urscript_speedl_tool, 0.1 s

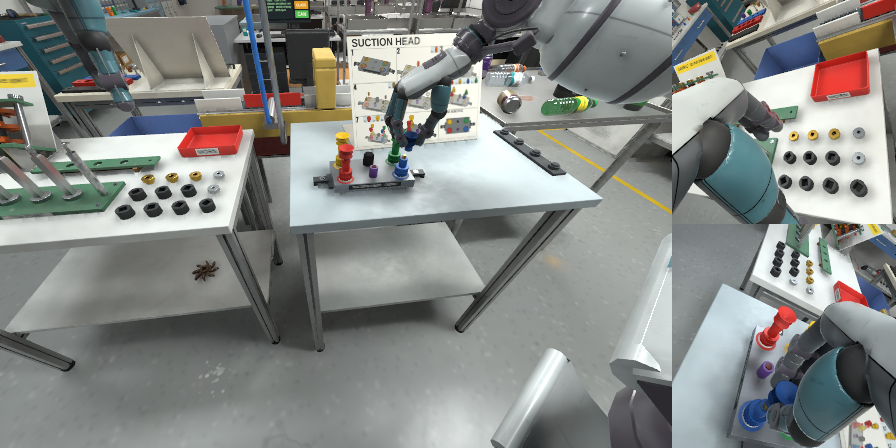R 167 251 526, 0 100 0, -100 0 9, 15, tips 23 39 152, 33 75 154, 9 74 154. L -333 115 410, 0 100 0, 62 0 -78, 119, tips 22 14 152, 30 -130 154, 6 -130 154. Base. Camera 379, 0 71 71, 100 0 0

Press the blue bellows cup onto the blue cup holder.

speedl(in_tool([-0.002, 0.005, -0.001, 0.00, 0.00, 0.00]), a=5) # right
rq_move(254) # right
set_thumb([0.000, 0.000, 0.000]) # right
set_index([0.000, 0.000, 0.000]) # right
set_middle([0.000, 0.000, 0.000]) # right
speedl(in_tool([0.000, 0.000, 0.000, 0.00, 0.00, 0.00]), a=5) # left
rq_move(0) # left
set_thumb([0.000, 0.000, 0.000]) # left
set_index([0.000, 0.000, 0.000]) # left
set_middle([0.000, 0.000, 0.000]) # left
set_base([0.000, 0.000, 0.00])
